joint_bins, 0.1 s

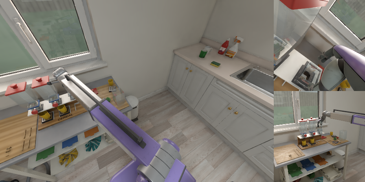R joints -15 95 254 -13 -61 24, 866 198 255, -2 2 -100, 99 -11 -2, 70, tips 15 5 122, 24 90 123, 7 90 123, -9 31 78, -18 32 70. Torso joints 692. Base. Camera 23 125 874, 58 -41 -71, -58 -82 0

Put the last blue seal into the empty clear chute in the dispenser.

129 128 116 122 126 147 205 128 125 128 128 131 128 128 131 128 128 128 128 128 128 128 128 128 128 128
